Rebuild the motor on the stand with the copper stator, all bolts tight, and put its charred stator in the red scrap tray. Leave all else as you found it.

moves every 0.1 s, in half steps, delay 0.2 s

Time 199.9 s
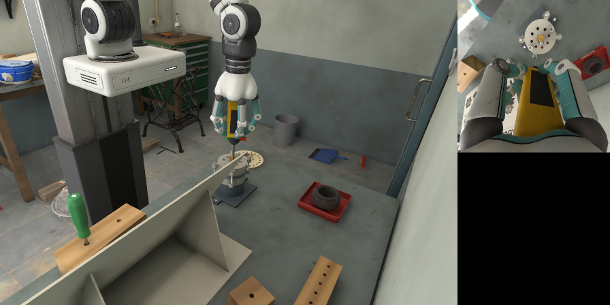C530 R508579419499600500578501438039t500471646i526490646m518522646r486522646l474491646e448444457

R497504501500496500500
R497498501500494500500
R497492501500492500500
R496488500500488500500
R496486500501484498500
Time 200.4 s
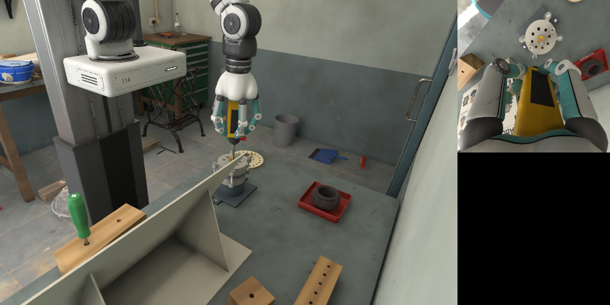C530 R508579419499600500581501442039t500472646i526491646m517522646r485521646l474490646e448444458

R496488500501486498500
R496488499500488500500
R496482500
R489476507m475465469l537516471
R469480520
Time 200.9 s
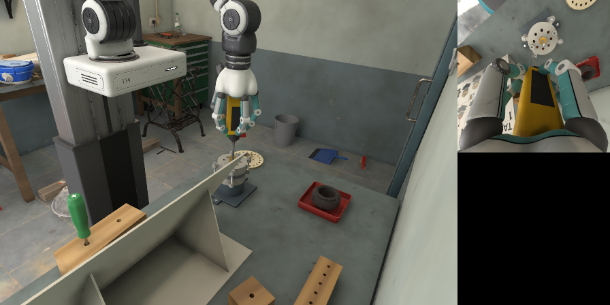C530 R507576419499600500588501452039t500472646i526491646m517522646r485521646l474490646e446442459

R450490530
R444496535
R447498531
R467504520i461511471r525468470
R484510509
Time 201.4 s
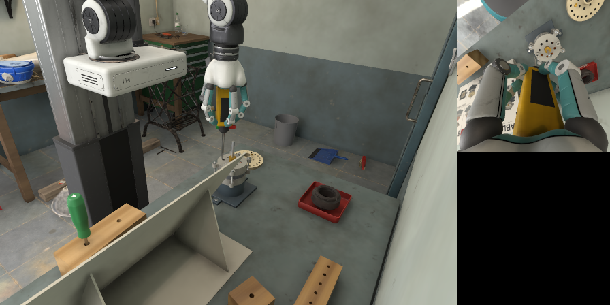C530 R498573426499600500588501452039t500472646i526491646m517522646r485521646l474490646e436438465

R493508502
hold
hold
hold
hold
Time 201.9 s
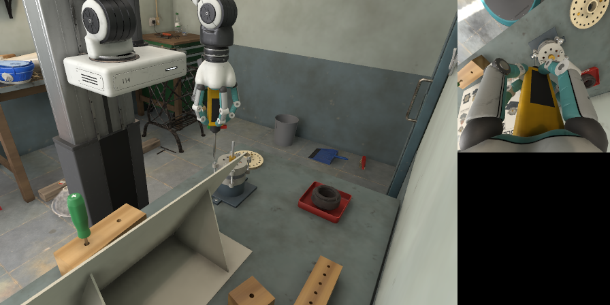C530 R495575428499600500588501452039t500472646i526491646m517522646r485521646l474490646e436438465

R497504501
R499510502499498497500
R499512502
R497510501
R496510500m476465469l537517471
R496512500
